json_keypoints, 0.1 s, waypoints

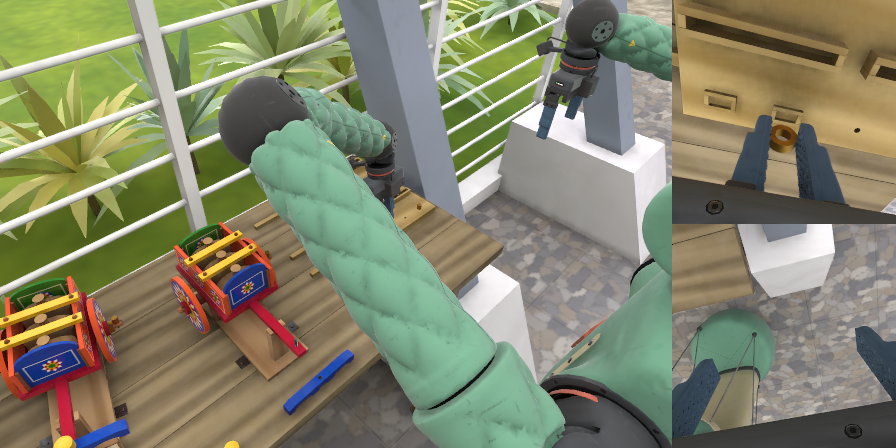R 450 -440 301, 0 0 -100, 0 -100 0, 110. L 682 -176 40, -21 0 -98, 1 -100 0, 21. Base. Camera 103 526 833, 54 -50 -67, -68 -73 0
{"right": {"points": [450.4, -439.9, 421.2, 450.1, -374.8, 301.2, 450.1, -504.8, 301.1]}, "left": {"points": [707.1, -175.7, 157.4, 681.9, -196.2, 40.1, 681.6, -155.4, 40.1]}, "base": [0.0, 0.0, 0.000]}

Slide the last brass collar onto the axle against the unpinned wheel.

{"right": {"points": [450.0, -440.0, 421.2, 449.8, -375.1, 301.2, 449.8, -505.1, 301.2]}, "left": {"points": [712.7, -124.1, 206.7, 689.3, -137.5, 89.4, 686.4, -117.7, 89.4]}, "base": [0.5, -0.2, 0.000]}
